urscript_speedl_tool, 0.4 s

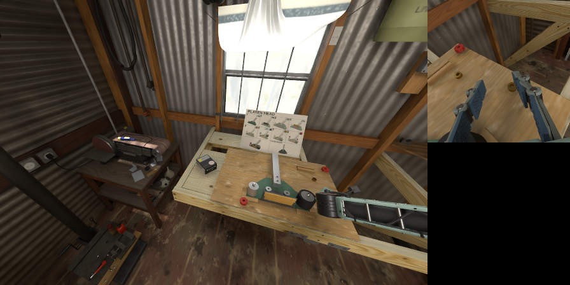R 561 586 379, 69 57 44, 54 0 -84, 54. Base. Camera 688, 0 58 81, 100 0 0

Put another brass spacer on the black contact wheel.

speedl(in_tool([-0.017, 0.051, 0.079, -0.04, -0.05, 0.02]), a=5)
rq_move(155)
set_base([0.000, 0.000, 0.000])
